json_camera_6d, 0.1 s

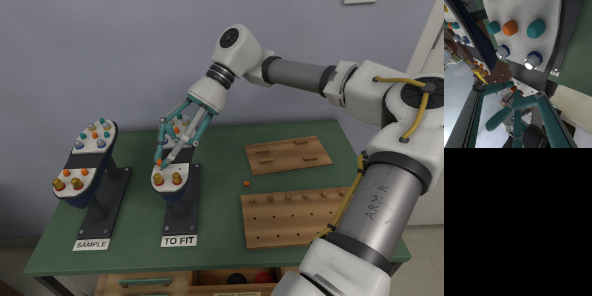R -122 31 592, -54 84 3, 81 53 -26, 35, tips 0 -17 203, -38 -22 122, -10 4 200. Base. Camera 590, -6 -74 -67
{"arm": {"position": [-0.122, 0.031, 0.592], "rotation": [0.234, 0.113, 0.966, 0.808, 0.530, -0.258], "gripper": 0.035, "thumb": [0.000, -0.017, 0.203], "index": [-0.038, -0.022, 0.122], "middle": [-0.010, 0.004, 0.200]}, "base": [0.000, 0.000, 0.000]}

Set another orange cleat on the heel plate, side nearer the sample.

{"arm": {"position": [-0.121, 0.037, 0.594], "rotation": [0.189, 0.103, 0.977, 0.759, 0.616, -0.211], "gripper": 0.033, "thumb": [0.000, -0.015, 0.202], "index": [-0.038, -0.022, 0.122], "middle": [-0.009, 0.002, 0.200]}, "base": [0.000, 0.000, 0.000]}
